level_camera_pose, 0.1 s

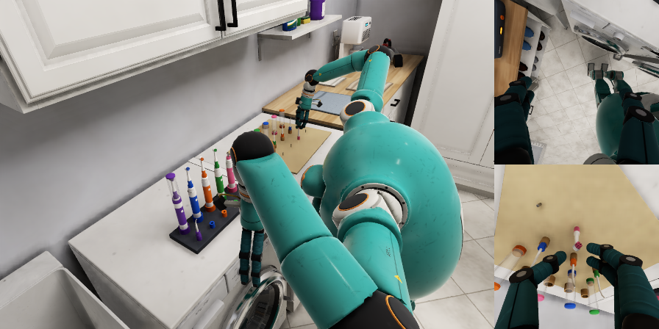R 205 675 1347, -26 97 -1, 11 2 -99, 30, tips 0 -24 145, 12 23 146, -12 22 146. L -11 495 424, 0 100 -1, 27 1 96, 126, tips 0 75 145, 12 -74 147, -12 -74 147. Base. Camera 772, -4 55 83, 100 7 0
R551669587474597499511502401030t500500500i500500500m500500500 L497624356500600499527501596126t500500500i500500500m500500500 B500500500

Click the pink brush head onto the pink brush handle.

R551675587474597499511502401029
